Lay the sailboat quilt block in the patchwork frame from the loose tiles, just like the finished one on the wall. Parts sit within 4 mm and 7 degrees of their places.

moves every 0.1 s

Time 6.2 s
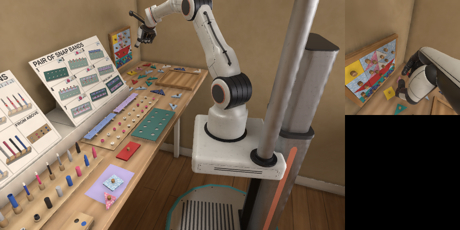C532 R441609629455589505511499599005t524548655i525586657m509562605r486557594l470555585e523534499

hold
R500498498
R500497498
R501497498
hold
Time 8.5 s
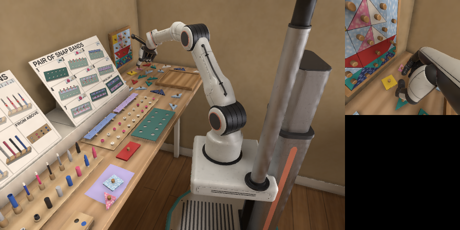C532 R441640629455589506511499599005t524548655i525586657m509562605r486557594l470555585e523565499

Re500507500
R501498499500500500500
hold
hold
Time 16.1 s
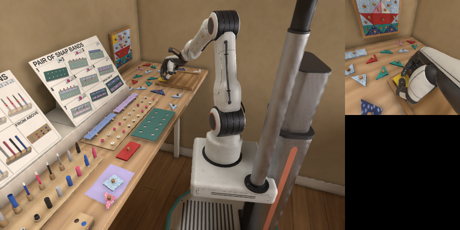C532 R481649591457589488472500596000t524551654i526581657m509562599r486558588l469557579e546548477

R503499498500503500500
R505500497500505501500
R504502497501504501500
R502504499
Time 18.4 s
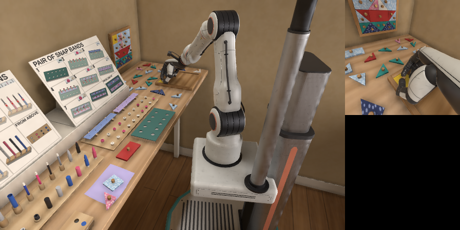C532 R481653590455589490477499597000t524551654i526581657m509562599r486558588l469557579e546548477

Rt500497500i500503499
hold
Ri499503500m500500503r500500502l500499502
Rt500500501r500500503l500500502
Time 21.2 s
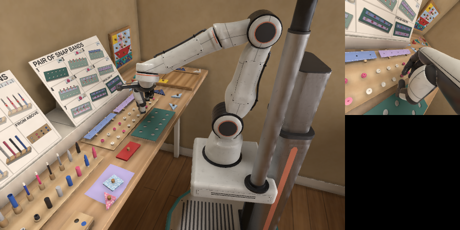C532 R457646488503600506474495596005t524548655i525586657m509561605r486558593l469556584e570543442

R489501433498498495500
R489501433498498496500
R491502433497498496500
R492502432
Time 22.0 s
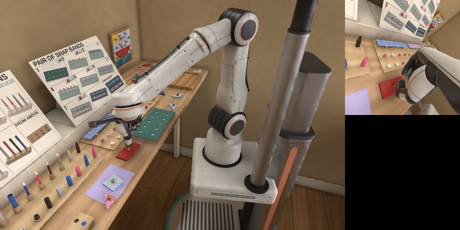C532 R449646430506600507469496595005t524548655i525586657m509561605r486558593l469556584e550541443

R493503432497498500500
R493504432496498501500
R495503437496498502500
R498502447496498502500
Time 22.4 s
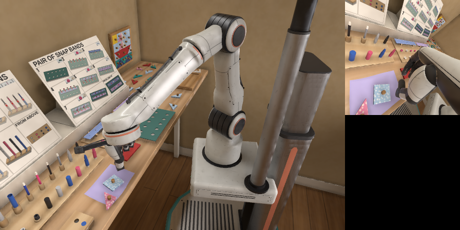C532 R446647402502600505467496594005t524548655i525586657m509561605r486558593l469556584e539543432

R499504459
R500507474497499501500
R500507486
R501504495
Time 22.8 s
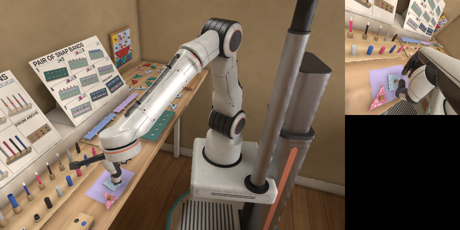C532 R445650392500600503466497594005t524548655i525586657m509561605r486558593l469556584e535545426

hold
hold
hold
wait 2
R501499502
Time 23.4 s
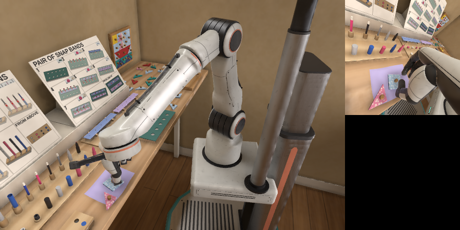C532 R446650392501600502466498594005t524548655i525586657m509561605r486558593l469556584e535545426

hold
hold
hold
R499506500
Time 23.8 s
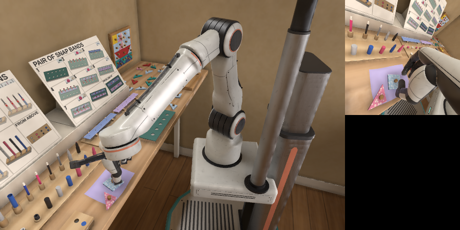C532 R446650392501600502466498594005t524548655i525586657m509561605r486558593l469556584e535545426

R498513499
R497516499
R498514499
R499511499
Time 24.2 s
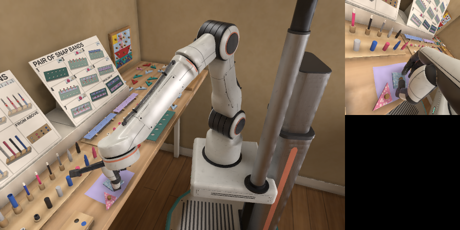C532 R444657391501600503466498594005t524548655i525586657m509561605r486558593l469556584e532546424

R500507500
R501503501
R501500501
hold
Rt501500500
Rt500503500i500497500
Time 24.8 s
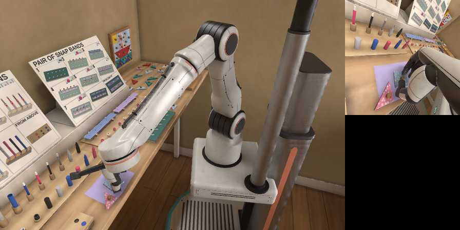C532 R444658391501600502466498594004t524548654i525586657m509561605r486558593l469556584e531547423

Rt501505500i501495500
Rt500504500i501495500
Rt500499500i501495500
Rt500499500i500499500
Rt500501499i500499499m500500498r500500499l501500499
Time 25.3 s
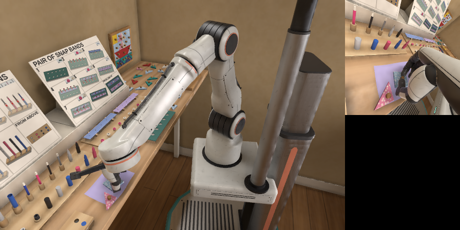C532 R444658391501600502466498594000t524550654i526581657m509561605r486558593l469556584e531547423

Rm500500496r500500497l501500497
R501499501t500503499i500498499r500500496l501501496
R501493501m500500496r500500496
R501486501r500501497l500500498
R501479504499501500500l500500499
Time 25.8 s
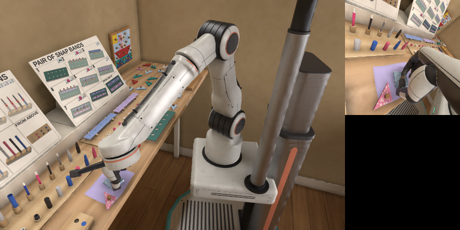C532 R445655391501600502466498594000t524551654i526581656m509562599r486558588l470557580e532546424

R502476509499502500500
R505476519500503500500
R508480530501505500500
R511488544500508500500
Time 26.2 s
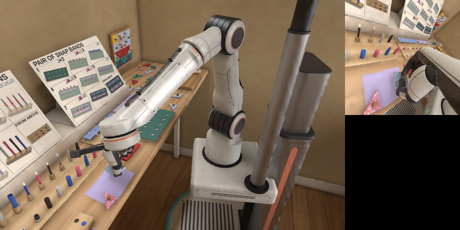C532 R446646399501600502471499596000t524551654i526581656m509561599r486558588l469557580e538544431

R514496555500510500500
R515500561501511500500
R515501561501512500500
R516501563501512500500
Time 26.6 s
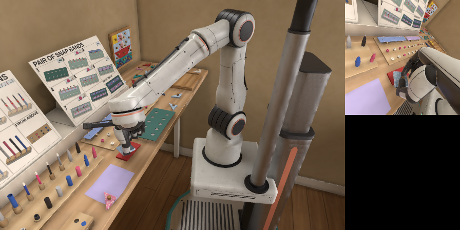C532 R453645424501600500486500599000t524551654i526581656m509561599r486558588l469557580e548541441

R518501564502512499500
R520500562502512499500
R520499561502512500500
R519499562502512500500
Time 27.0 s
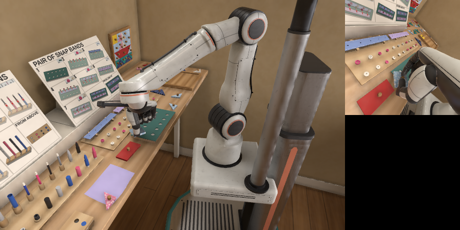C532 R461645452501600499504501600000t524551654i526581657m509561599r486558588l469557580e560541447

R517500562503512499500
R515500562503512499500
R515499563502512500500
R516498563502512500500
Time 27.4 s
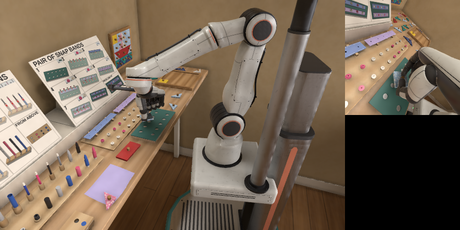C532 R468645479501600499521501598000t524551654i526581657m509561599r486558588l469557580e566542445

R516498563503512500500
R516499562503511499500
R516500562503511499500
R515501560503512500500
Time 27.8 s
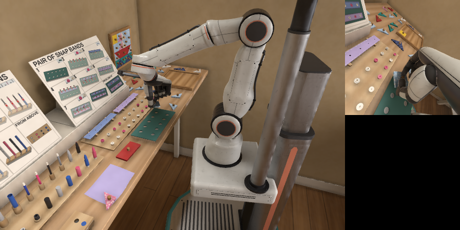C532 R476645507502600498537501593000t524551654i526581657m509561599r486558588l469557580e563542442

R514502560503512500500
R515501561503512499500
R516500561503512499500
R516500561503511499500
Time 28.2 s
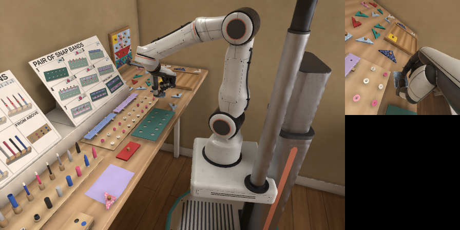C532 R483645533502600498553501585000t524551654i526581657m509561599r486558588l469557580e552541445

R516500561502511500500
R516500562502512500500
R517500563502512499500
R517500563503512499500
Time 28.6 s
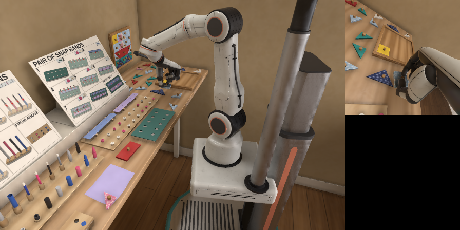C532 R491645560501600498567501574000t524551654i526581657m509561599r486558588l469557580e541543458

R517499562503511499500
R515500556502510500500
R512502547502508500500
R508509532502506499500
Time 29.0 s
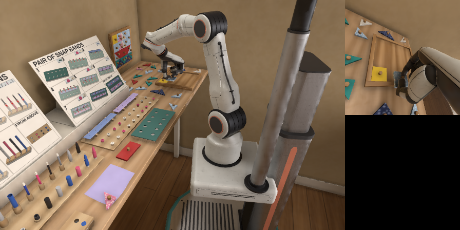C532 R498646584501600498577500564000t524551654i526581657m509561599r486558588l469557580e533549473

R505514519502504499500
R502516509
R500512503
R499507500
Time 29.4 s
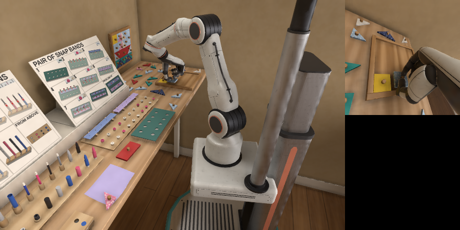C532 R500652590502600499579499561000t524551654i526581657m509561599r486558588l469557580e530552479

hold
hold
hold
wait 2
R500499498
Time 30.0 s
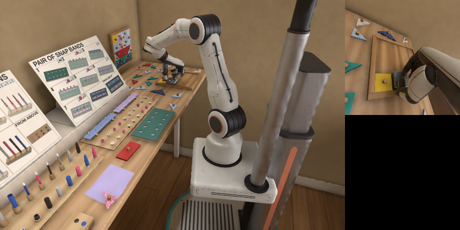C532 R500652590502600500579499561000t524551654i526581657m509561599r486558588l469557580e530552479

hold
hold
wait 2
R499500498500499500500
R499503498
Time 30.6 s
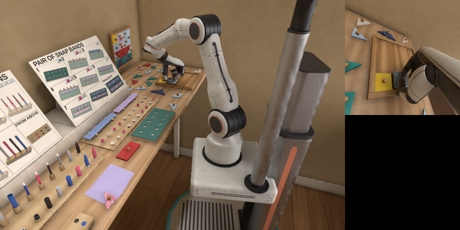C532 R499653589502600499579499561000t524551654i526581657m509561599r486558588l469557580e530552479

R499505499
R497504498
R494502497
R495501497
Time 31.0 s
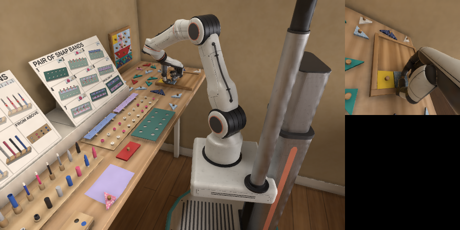C532 R498654589502600500579499562000t524551654i526581657m509561599r486558588l469557580e529552479

R498501498
Rt501501500m500501499
hold
hold
Ri500499500
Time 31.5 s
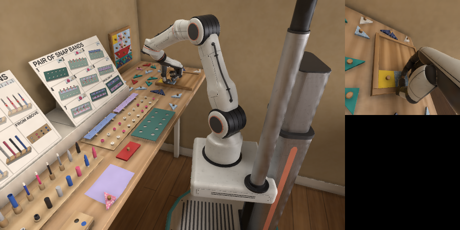C532 R497655589502600500579499562000t525552654i526581657m510562598r486558588l469557580e529552479

Rt499500500i500499500m500499501
Rt500499500i500501500
R500500499t500498500i500502500
Rt500497500i500502500
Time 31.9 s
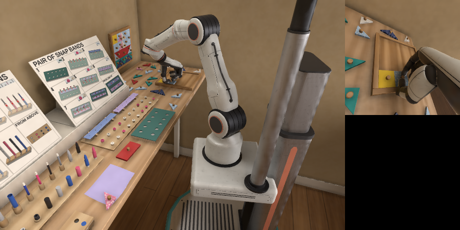C532 R497655589502600500579499562000t525551654i526583657m510561599r486558588l469557580e529552480

Ri500502500
hold
hold
R500496499m500500502r500499502l500500502
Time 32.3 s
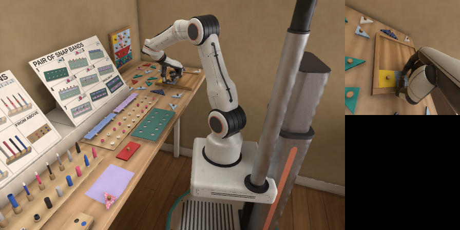C532 R497655589502600499579499562003t524549654i526585657m510561599r486558588l469557580e528552480

R500491498m499500504r500500503
R499485496r500500503l501499503
R496480493m500500503r500500503l501500502
R492481486m500501503l500500502
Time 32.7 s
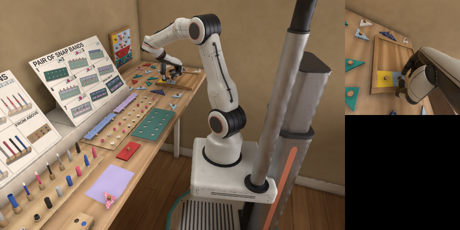C532 R496649587502600500579499562004t524548654i526586657m509561603r486558591l470556583e530551477

R488488476r500499502l500500502
R483495468500499500500
R479499462
R479500462
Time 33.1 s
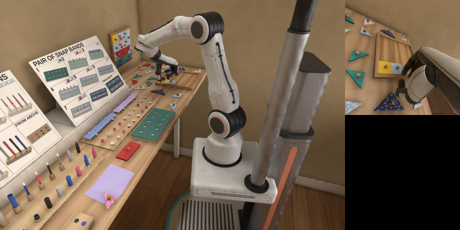C532 R489646575502600500578498563004t524548654i526586657m509562605r486557593l469556585e530548470

R482501467
R486503475
R491506484
R496506492499499501500
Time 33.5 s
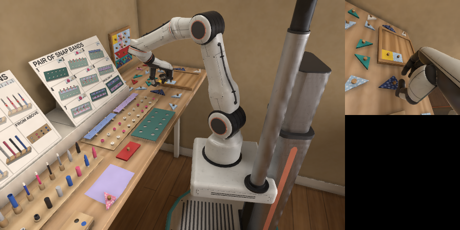C532 R483647564502600501578498562004t524548654i526586657m509562605r486557593l469556585e530547466

R499503497
hold
hold
hold
R499507501
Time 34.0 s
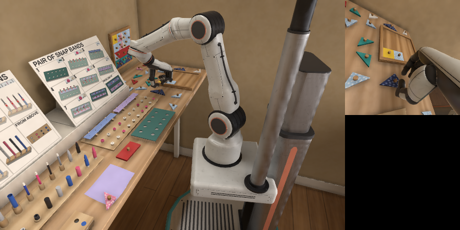C532 R482649563502600500578499563004t524548654i526586657m509562605r486557593l469556585e530547466

R498515503
R498519504
R498516503
R499512501500500500500
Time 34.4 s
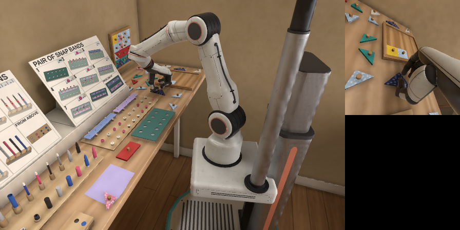C532 R481656564502600500578499563004t524548654i526586657m509562605r486557593l469556585e527549469

R500508500
R501504499
R501501499
Ri499500500
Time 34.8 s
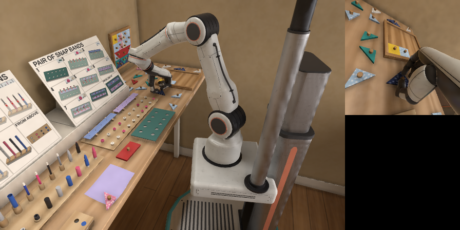C532 R481658565502600500578499563004t524548654i525585657m509562605r486557593l469556585e526549470

hold
Rt500502500i500497500
Rt500504500i501495500
Rt500499500
Rt500499500i500495500
Ri500495500
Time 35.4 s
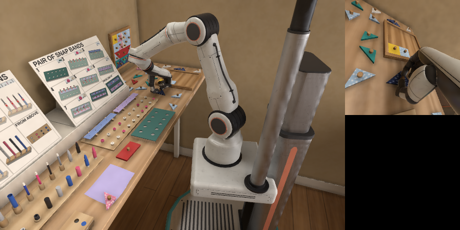C532 R481658565502600500578499563001t524549654i526580657m509562605r486557593l469556585e526549470

Ri500495500
Rt500502499i500499499m500500499r500500499l501500499
R500499499m500500497r500501497l501500497
R500494499m500500496r500501496l501500496
R500487500t500503500i500499500m500500496
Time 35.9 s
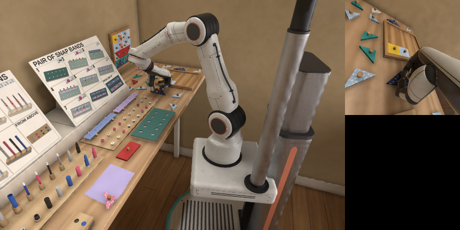C532 R481657564502600500578499563000t524549654i526579656m509562602r486558590l470556582e526549470

R502478501500498500500i500498500m500500497r499501497l500501498
R505473502500496500500
R510472504500490500500
R516476507500483500500
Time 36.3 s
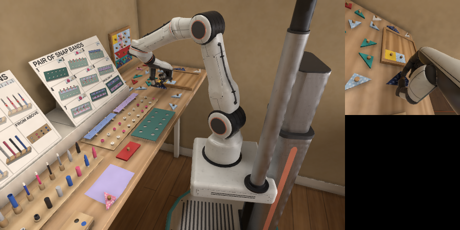C532 R482647566502600500572499569000t524550655i526579657m509562599r486558588l470557580e531546465

R523485510500475500500
R529493514500470500500
R531498515501467501500
R530500514501467501500
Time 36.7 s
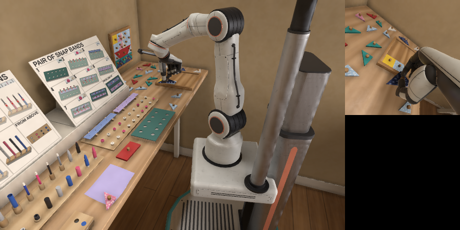C532 R492644571502600499537500593000t524550655i526579657m509562599r486558588l470557580e545542456

R526499511501472501500
R520499509501478501500
R517499508501480501500
R516499507501482501500
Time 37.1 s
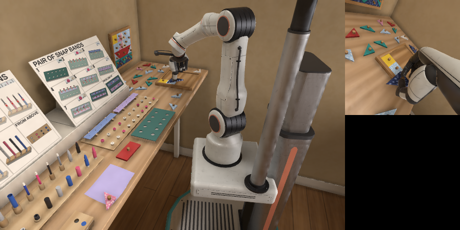C532 R499644573502600500503500600000t524550655i526579657m509562599r486558588l470557580e551541450

R514498507502485501500
R513499507501487500500
R512500506500487500500
R512499506500487501500
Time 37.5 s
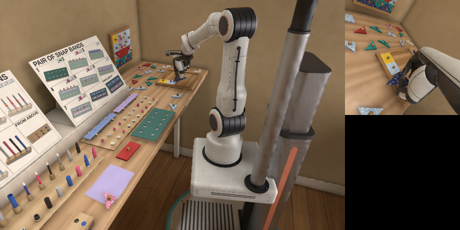C532 R506644576502600501478500597000t524550655i526579657m509562599r486558588l470557580e551541450

R513499506501487501500
R513499506501487500500
R513500507500486500500
R513500507500485501500
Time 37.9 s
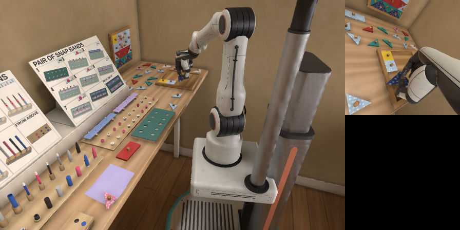C532 R511643578501600502458499591000t524550655i526579657m509562599r486558588l470557580e552542453

R513500507500485501500
R514500507500484500500
R517502508500480500500
R517505509500479501500
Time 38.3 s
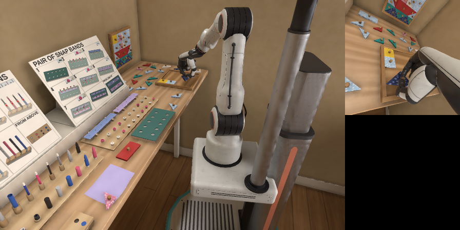C532 R518644580501600502436499577000t524550655i526579657m509562599r486558588l470557580e553543461

R513512507500484501500
R508516504499491500500
R503515501499496500500
R501511500
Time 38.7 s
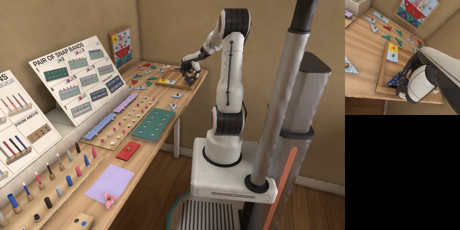C532 R522649582499600502424499565000t524550655i526579657m509562599r486558588l470557580e554545471

hold
hold
hold
hold
